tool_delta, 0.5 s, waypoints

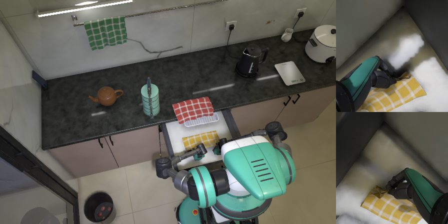R 352 1819 819, -19 64 74, 16 77 -62, 0, tips 14 41 125, 26 50 125, 7 53 126, -10 43 56, -22 42 51. L 175 1819 774, -19 64 75, -16 -77 62, 0, tips 13 -37 126, 25 -46 124, 7 -50 127, -10 -43 56, -22 -42 51. Base. Camera 2518, -1 85 52, 100 1 0

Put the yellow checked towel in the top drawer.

R500500500500500500524t501486499i498516500m499514499r500498509l501497508 L500500500500500500525t502511499i498478502m500483499r501503508l501502507 B500500500
